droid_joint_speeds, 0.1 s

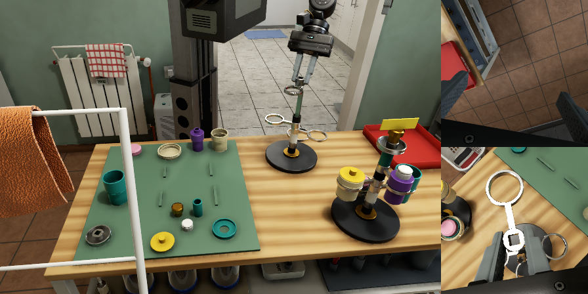R joints 125 10 -132 126 -75 17 98, 427 -278 294, 1 -53 -85, -100 -2 1, 23. L joints 129 25 -127 91 -72 35 150, 563 264 393, 0 0 -100, 0 100 0, 110. Torso joints 814. Base. Camera 636 -1102 647, -40 71 -58, 87 49 0

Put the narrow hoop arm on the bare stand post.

[-0.02, -0.06, 0.03, -0.05, 0.00, 0.04, 0.01, 1.00, 0.00, 0.00, 0.00, -0.01, 0.00, 0.00, -0.01, 0.00, 0.000, 0.000, 0.000, 0.00]
